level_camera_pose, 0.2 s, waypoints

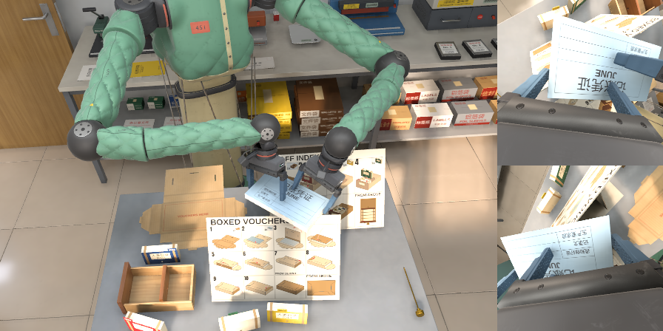R 2 1040 904, -1 95 -30, -79 18 58, 110. L 134 1037 868, -37 91 -17, -73 -17 67, 110. Base. Camera 1372, -4 72 70, 100 5 0
R500760476499595470421518558110 L533759467463591483427483567110 B500500500

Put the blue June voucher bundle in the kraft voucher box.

R501759476500595469421519558110 L532759468462591484429482568110 B498484502
